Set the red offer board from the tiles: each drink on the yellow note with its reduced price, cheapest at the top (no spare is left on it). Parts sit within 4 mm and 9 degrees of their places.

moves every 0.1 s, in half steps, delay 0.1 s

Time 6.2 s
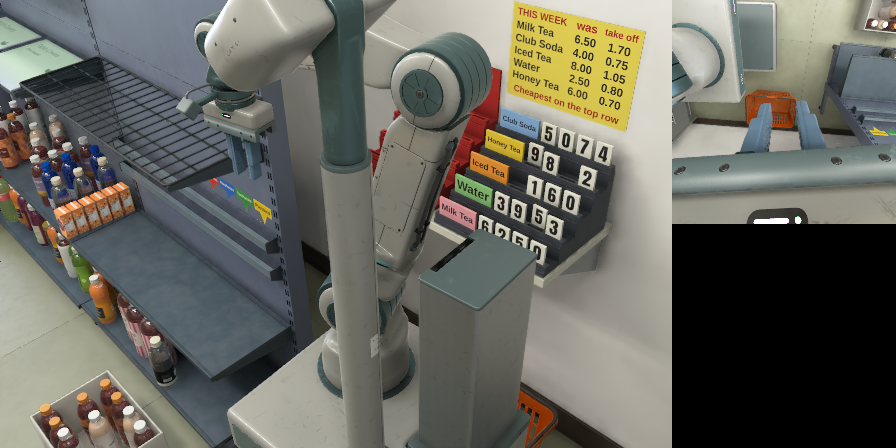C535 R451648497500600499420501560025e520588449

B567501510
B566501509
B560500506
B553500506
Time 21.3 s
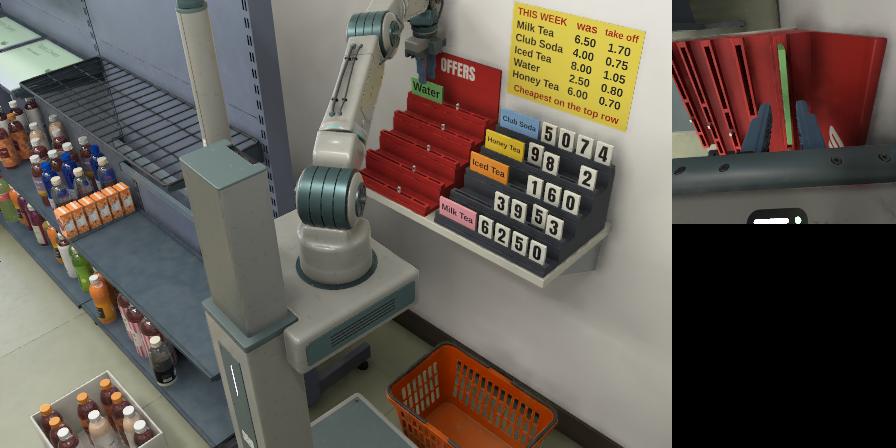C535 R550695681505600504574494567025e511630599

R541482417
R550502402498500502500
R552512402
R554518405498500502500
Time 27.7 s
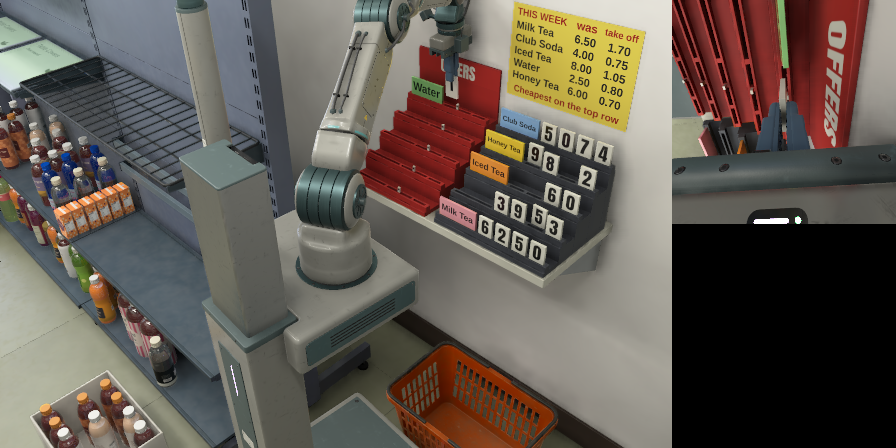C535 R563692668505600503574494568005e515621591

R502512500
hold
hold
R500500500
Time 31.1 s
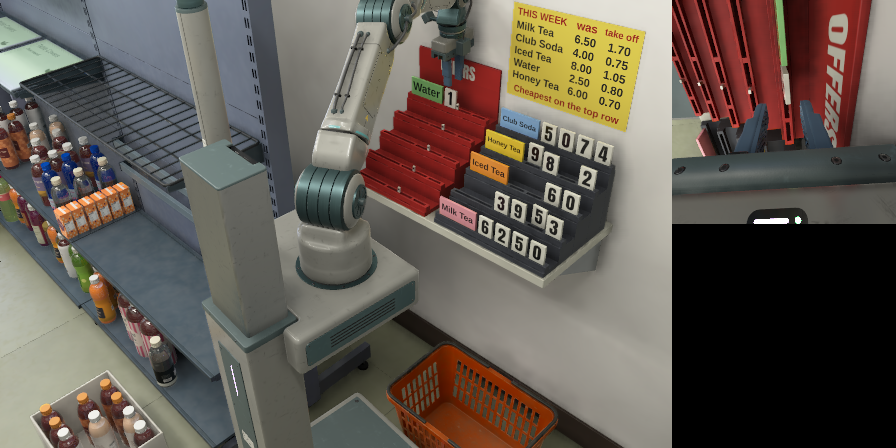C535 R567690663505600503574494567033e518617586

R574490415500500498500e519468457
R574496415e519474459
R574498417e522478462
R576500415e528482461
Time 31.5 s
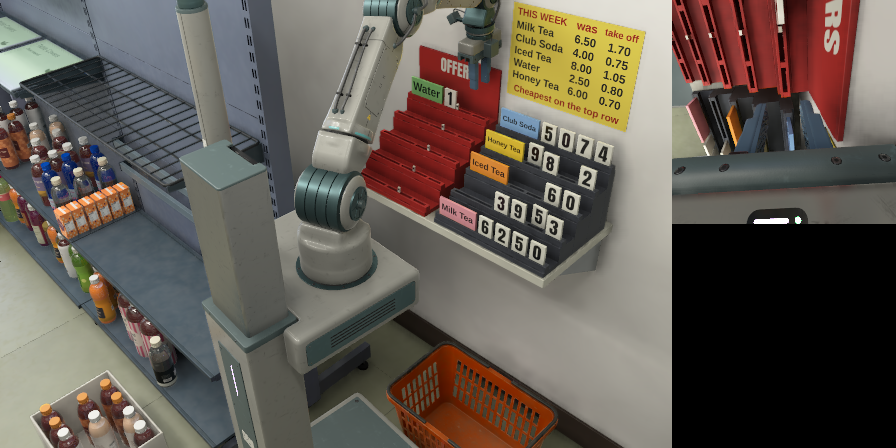C535 R582688646506600504574493567033e522611578

R576500415502500498500e530484461
R574500417e528490463
R574498417
R574500417
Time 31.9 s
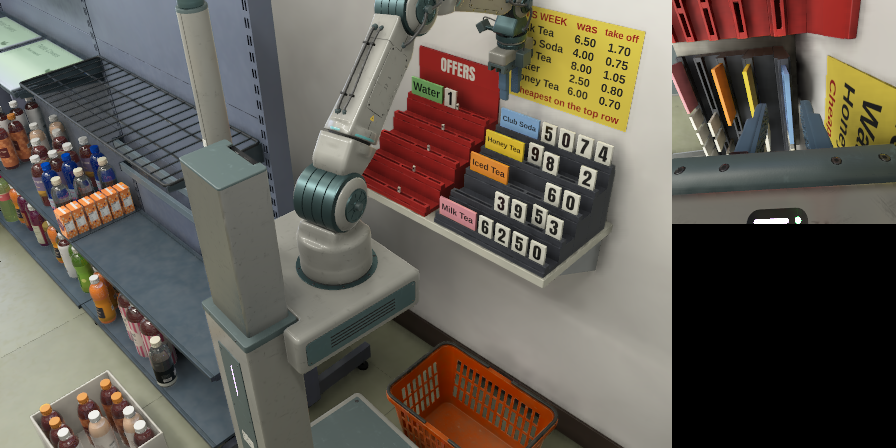C535 R597688628506600505574492567033e528609570

R576500415
R576500415500500498500
R576500415
R574504417
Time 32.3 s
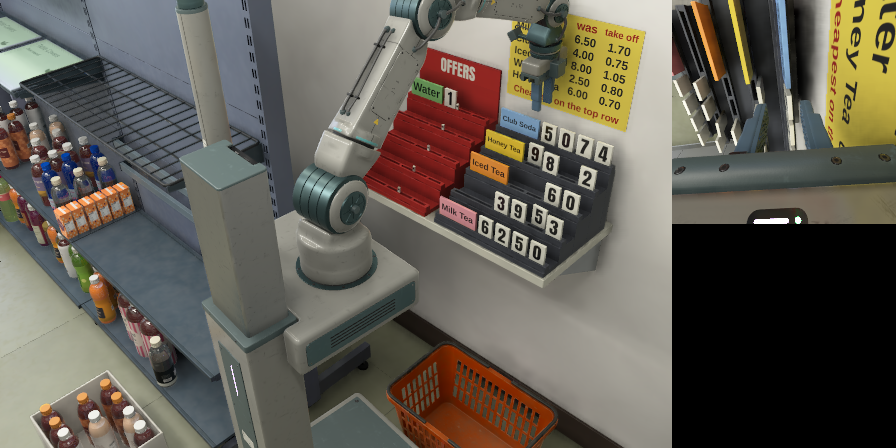C535 R612688611507600505573492567033e536609563

R573512421
R562526435
R546538452
R528540475502500498500
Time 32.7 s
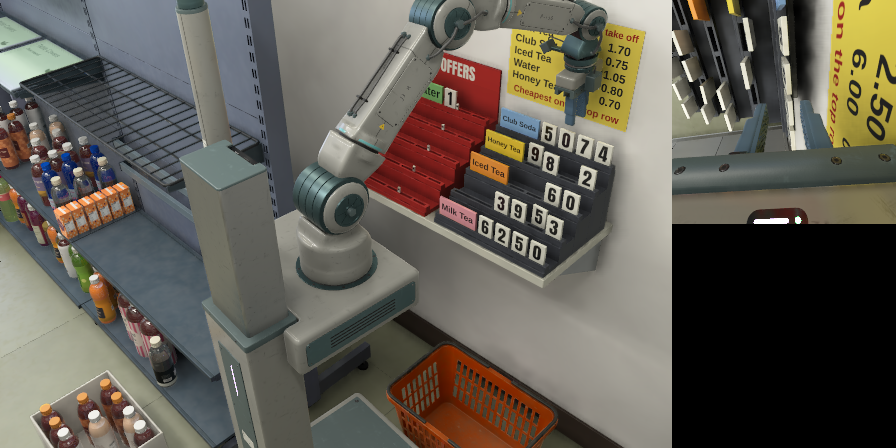C535 R625691596507600505573492567033e544613558

R514534491
R504520499
hold
hold
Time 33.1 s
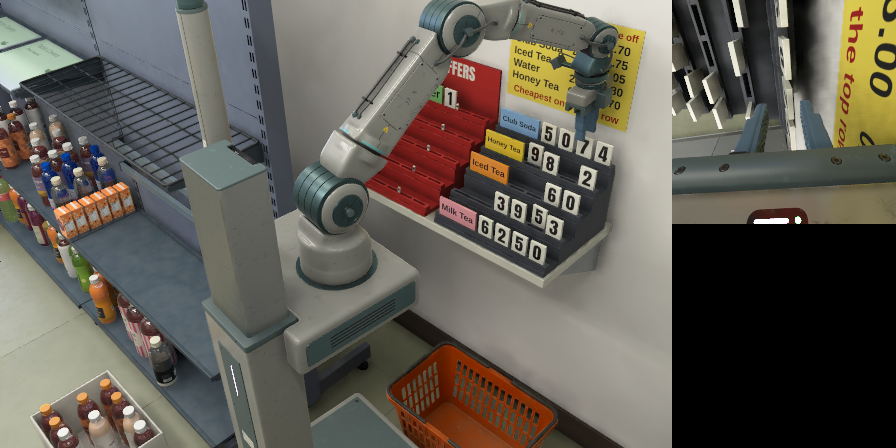C535 R628697594507600506573490567033e546614558

hold
R502510502
R504520503e504510513
R504524503e505512513
R502518502498500500500e504508509
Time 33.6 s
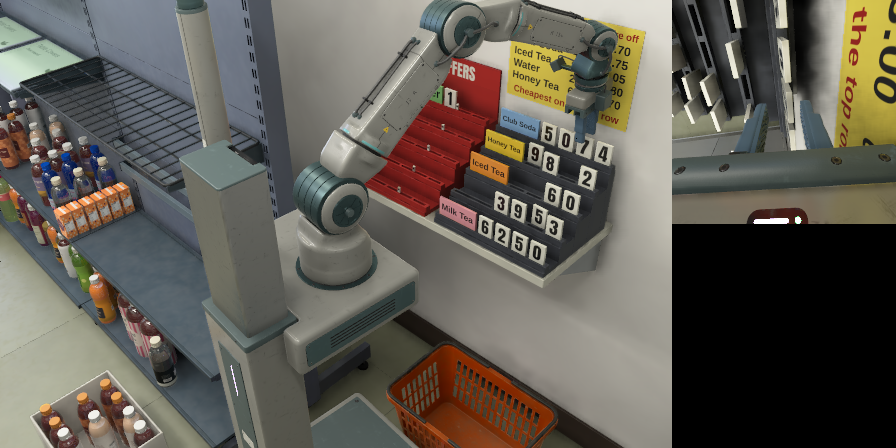C535 R629699595507600506573491567033e546616560

R500512502
R500508502
hold
hold
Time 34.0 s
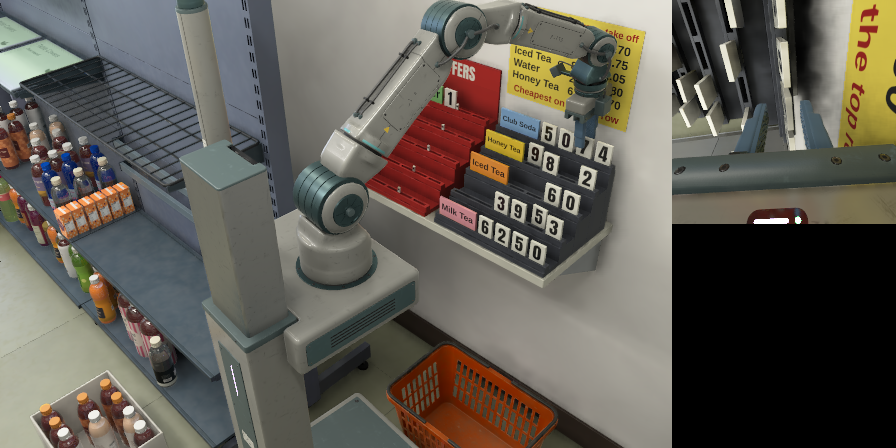C535 R629702595507600505573491567033e547617560

R500500500500500500467
hold
hold
hold
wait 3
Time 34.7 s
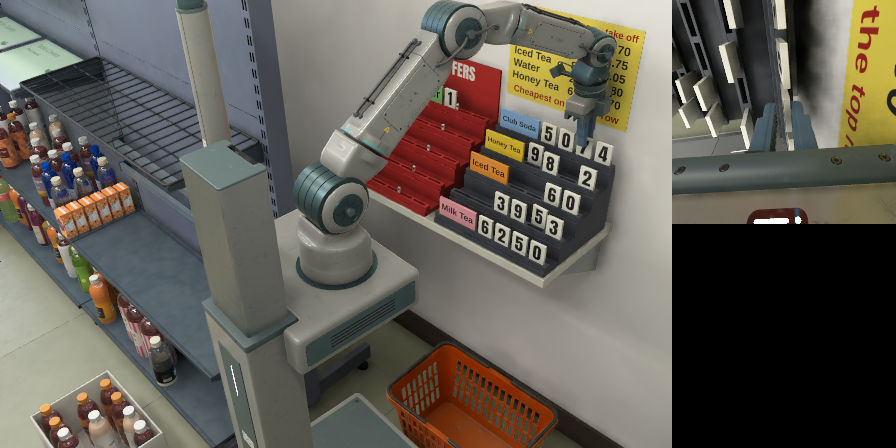C535 R629702595507600505573491567005e547617560

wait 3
R498486498
R496470497
R495446495
R493428494
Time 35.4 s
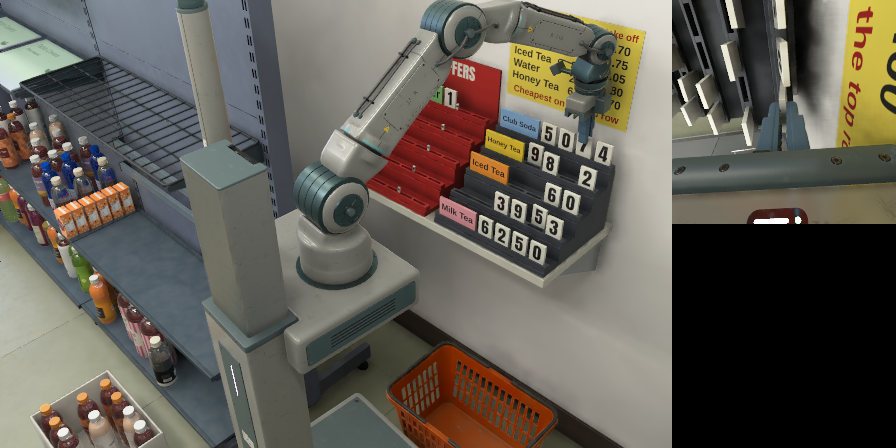C535 R628698595507600505573491567005e546615559

R490408498
R480400506
R458422534
R436454563500500502500
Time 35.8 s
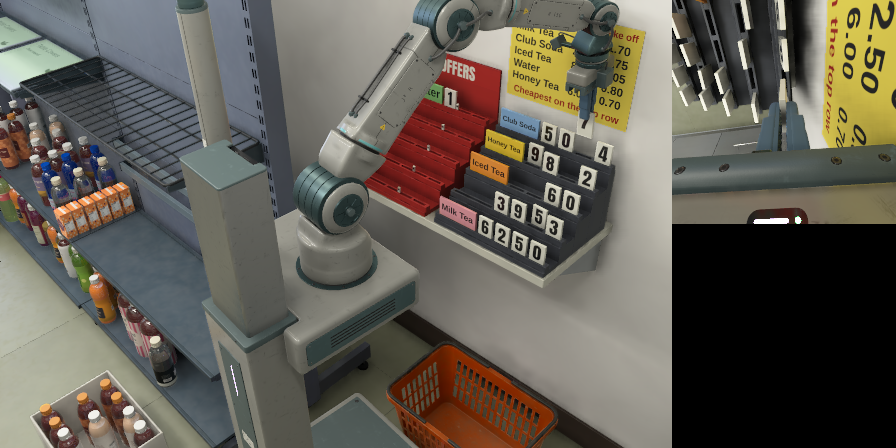C535 R626680595508600506574491567005e540609557

R426488583
R423504587
R423512587e461496539
R423514588500500502500
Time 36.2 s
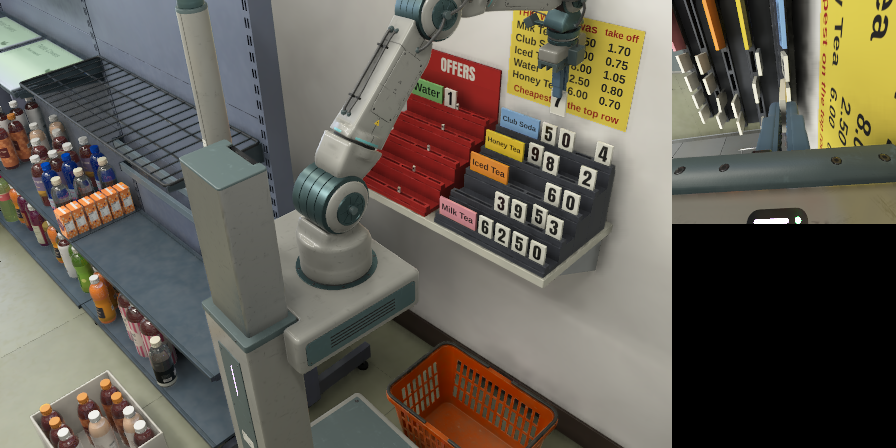C535 R611678612507600505574492567005e532607563

R423516590
R425516589
R423514587
R423514587498500502500
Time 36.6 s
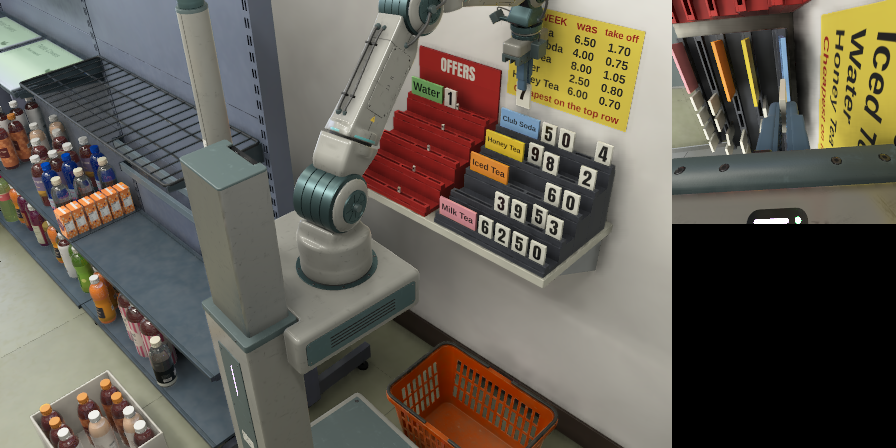C535 R596681630506600505574492567005e526608571

R423514587
R425516587
R426518585
R431526580
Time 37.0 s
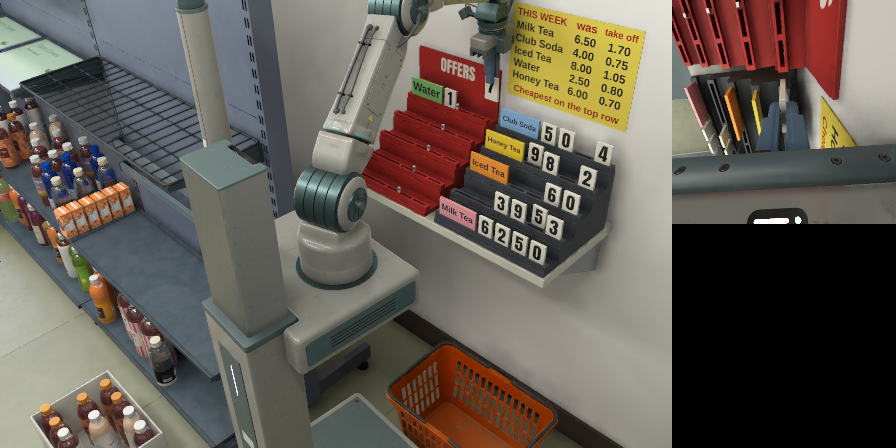C535 R580684647506600503574494567005e521612580

R447536563
R465540542
R483536521e491516523
R496526507
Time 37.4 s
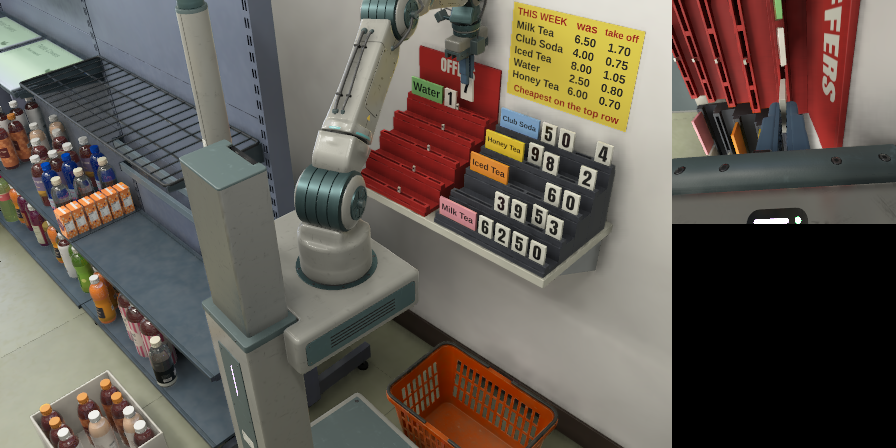C535 R571691659506600503574494567005e518617586

R500516500
hold
hold
hold
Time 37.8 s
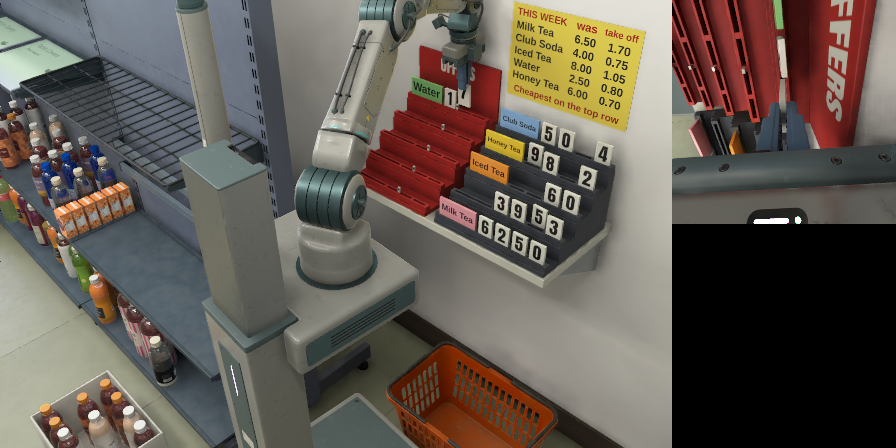C535 R570694659506600503574494567005e518617586

hold
R502510500
R502522502
R502528502
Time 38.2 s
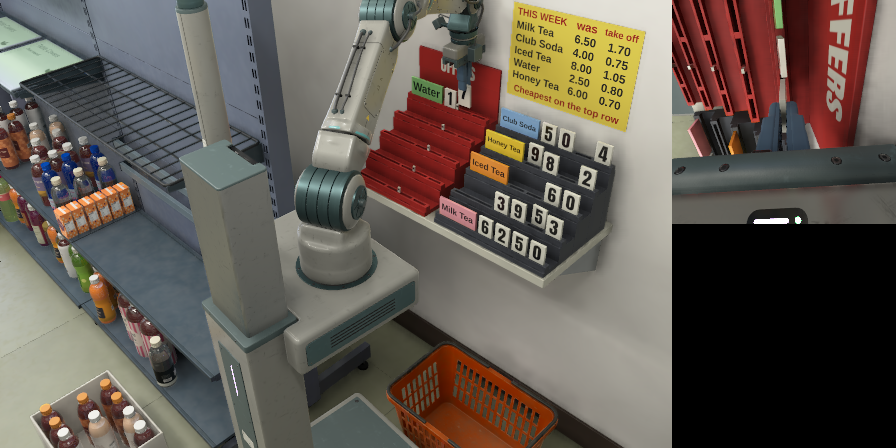C535 R571696660506600503574494567005e518618587

R500526500
R502528500
R502528500
R502518500
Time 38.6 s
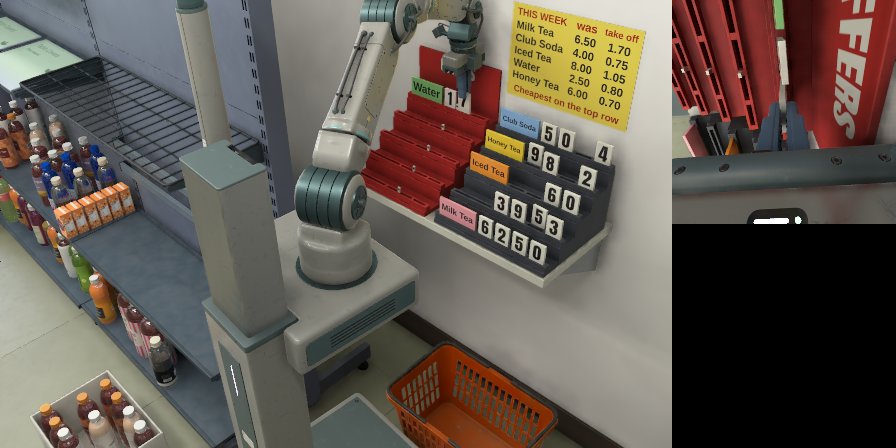C535 R571701660506600504574493567005e519619588

hold
R500502502498500502500
hold
hold
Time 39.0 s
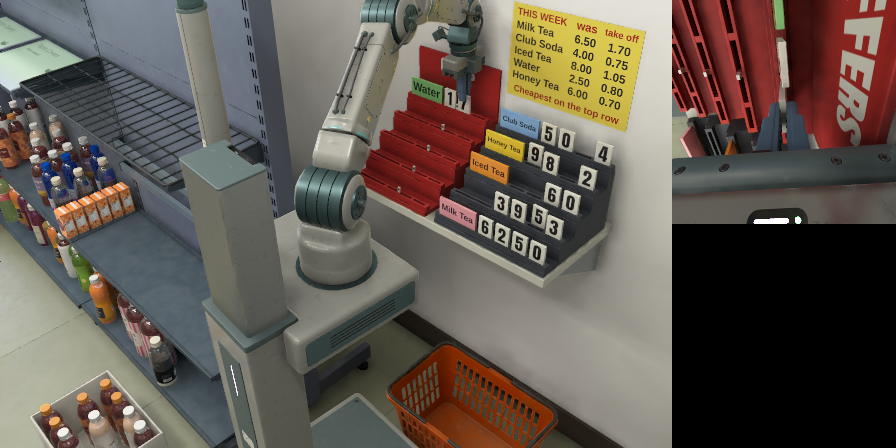C535 R571702660506600504574493567005e519619588

R502502500498500502525
hold
hold
hold
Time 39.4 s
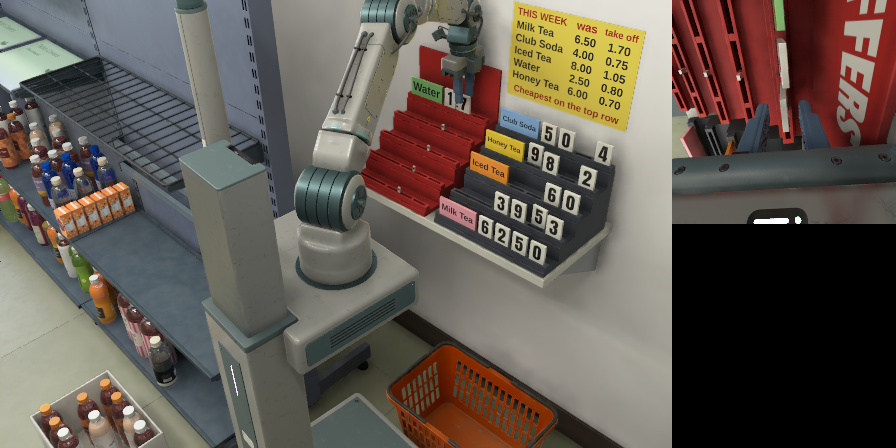C535 R571702660506600504574493567030e519620588

hold
hold
hold
hold
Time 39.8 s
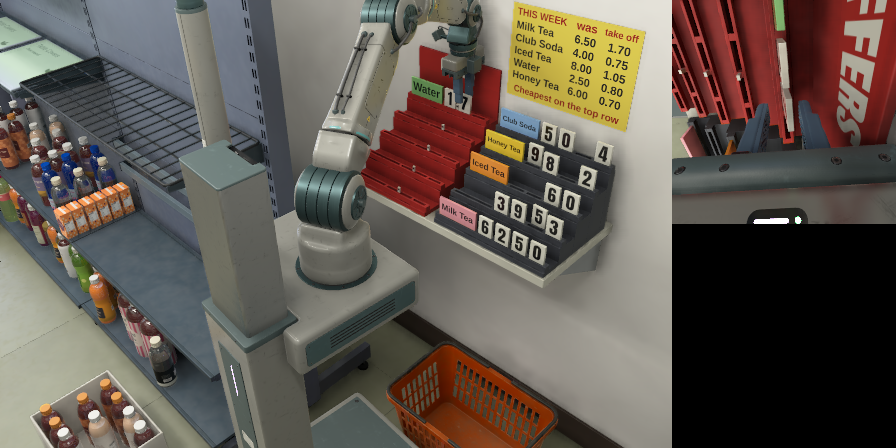C535 R571702660506600504574493567030e519620588

hold
R500490500500500502503
R500474498
R506452491
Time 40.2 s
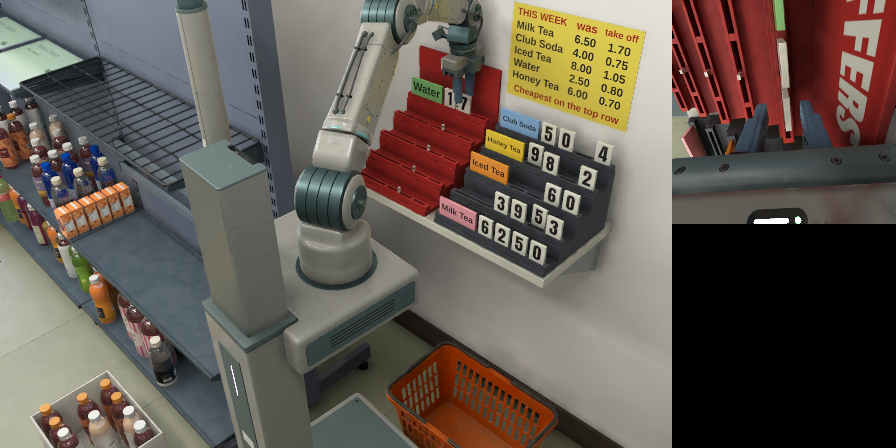C535 R570700660505600504574494567033e519619587

R514438480
R533444458500500500500
R554458435
R570476418500500498500
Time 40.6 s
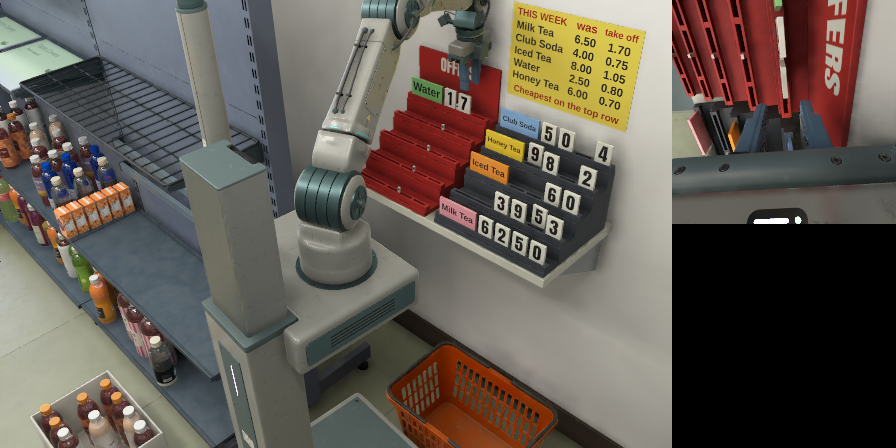C535 R577689652505600504574493567033e521614582

R574488415
R574496417
R574500417e525488466
R574500417502500498500e525488468
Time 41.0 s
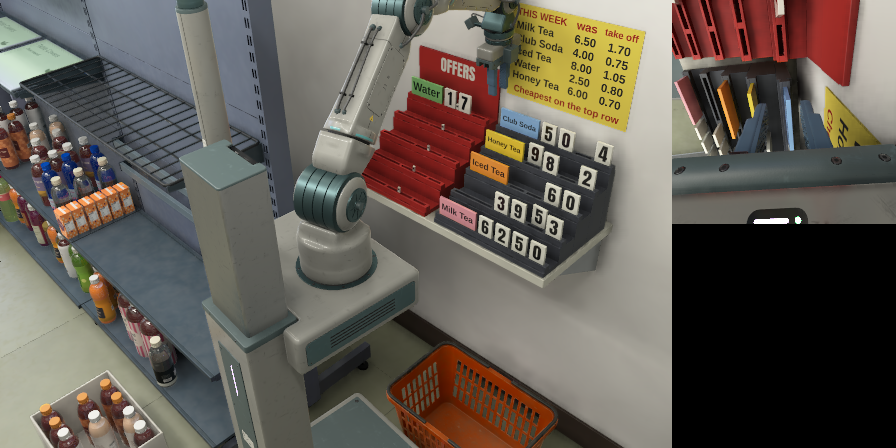C535 R591688635506600504573493567033e526610573

R574500417
R574498415
R576500415
R576504417500500498500
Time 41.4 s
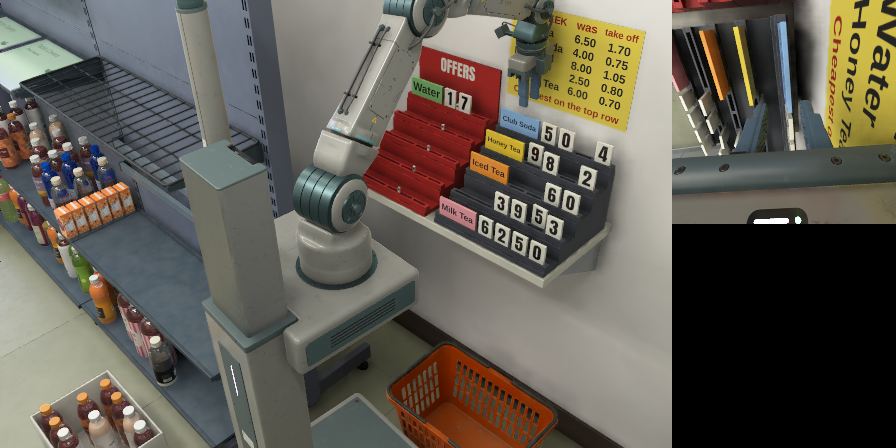C535 R606688618506600505573492568033e532608566

R573512423
R562526437
R546538454
R528540475
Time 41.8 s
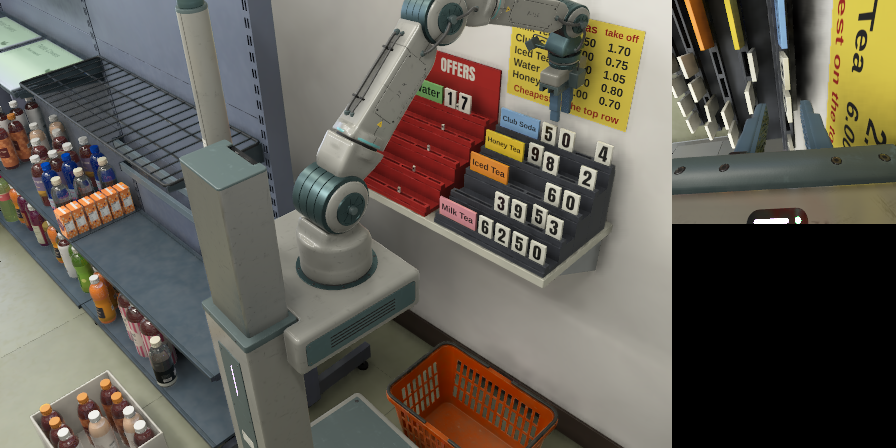C535 R619692605507600506573491568033e540611562

R512534490
R504520499
R500508500
hold
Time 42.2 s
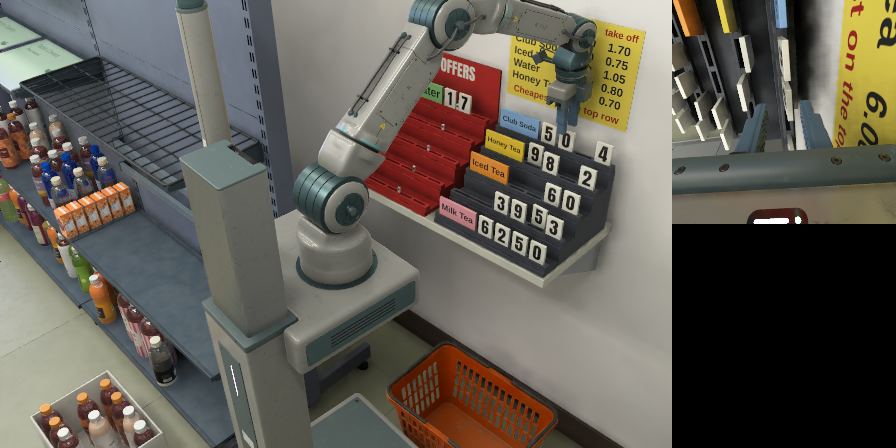C535 R621697603507600505573491568033e542613562

hold
hold
R502510502
R502518502
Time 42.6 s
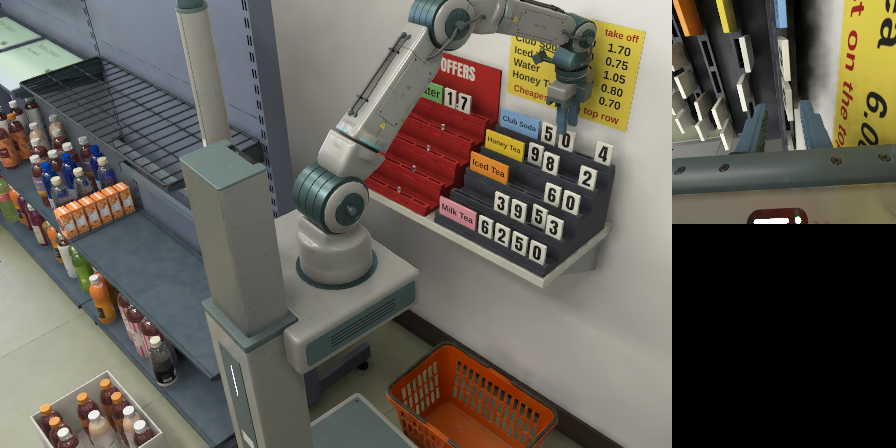C535 R621697603507600505573491568033e542613562

R502522502
R502518500
R502512500
R500508500
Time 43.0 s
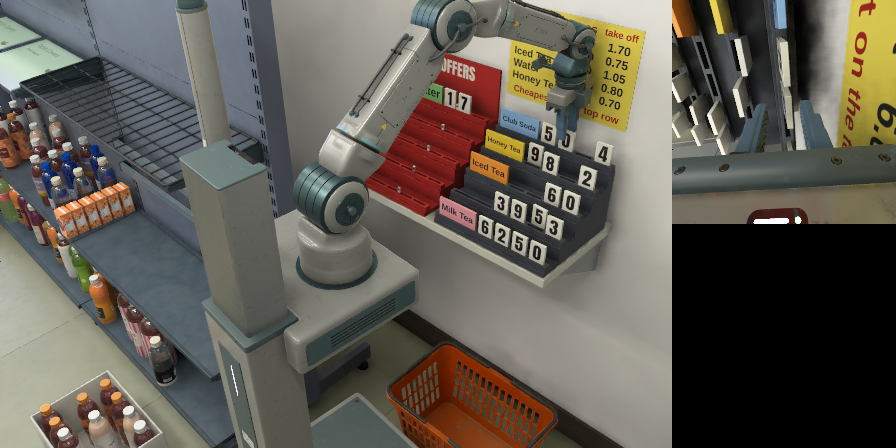C535 R621701604507600505573491568033e543614563

R500504500
hold
R500500500502500500467
hold
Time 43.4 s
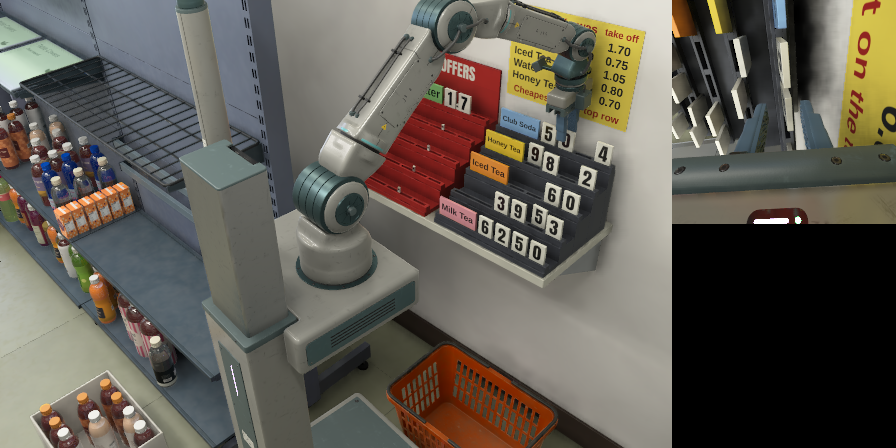C535 R621702604507600506573491568024e543614562

hold
hold
hold
hold
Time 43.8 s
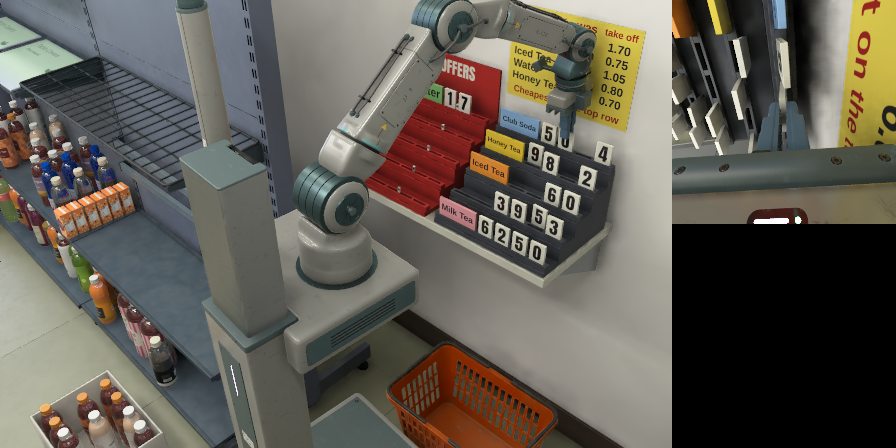C535 R621702604507600506573490567005e543614562

hold
hold
R498486498
R498470498
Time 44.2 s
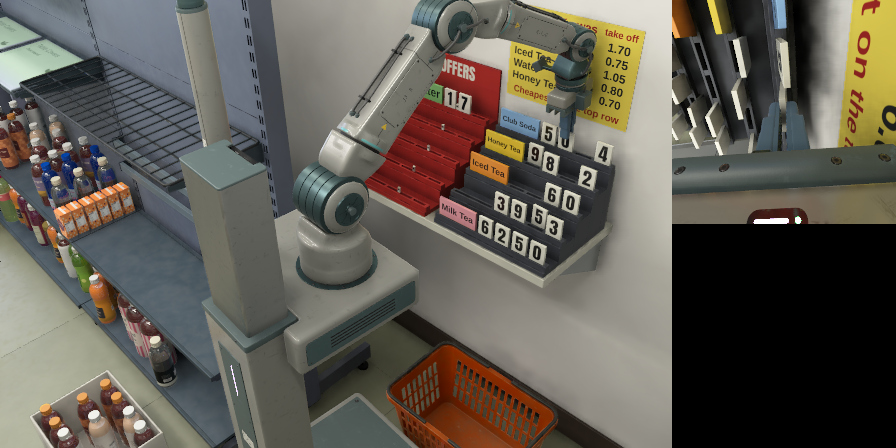C535 R621701604507600506573490567005e543614562

R495446495
R493428494e478478496
R488408498e473474494
R480400510e471474494
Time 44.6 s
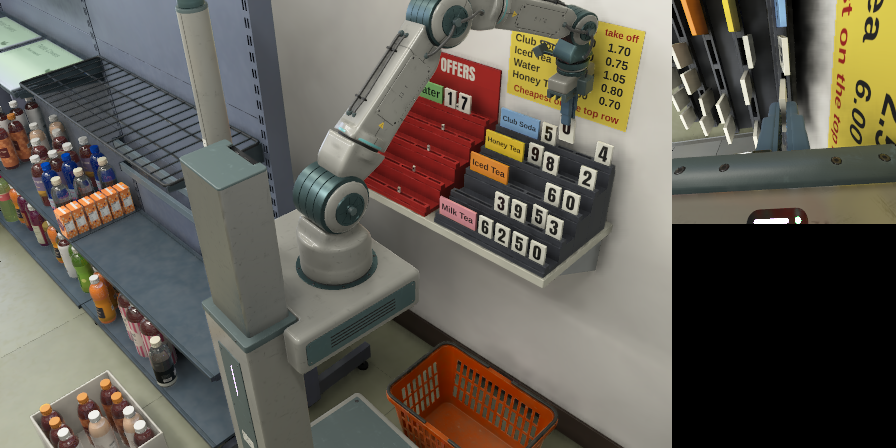C535 R619687603507600507573490567005e539610561

R458424536498500500500e467480502
R436458565e464486517
R423492587498500502500e463494529
R423508590e468500536
